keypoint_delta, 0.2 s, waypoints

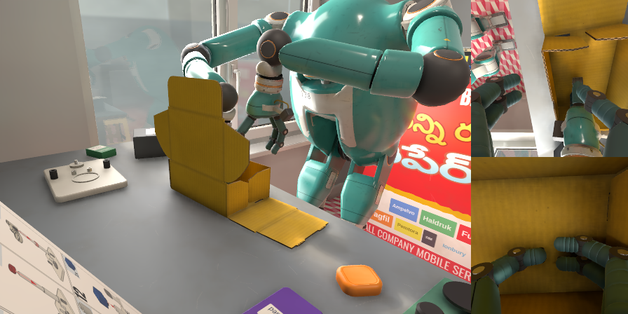R -61 344 759, -13 99 -11, -70 -1 71, 9, tips 0 -12 127, 12 13 130, -12 14 126. L 52 228 725, -12 98 18, -85 -1 -53, 69, tips 0 43 144, 12 -43 145, -12 -43 145. Base. Camera 344, 0 32 95, 100 0 0

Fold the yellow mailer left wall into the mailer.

R500511502504500496498500502t500499501i500500500m500500504 L499494499497500499505499503t500501500i500500500m500500500 B500500500
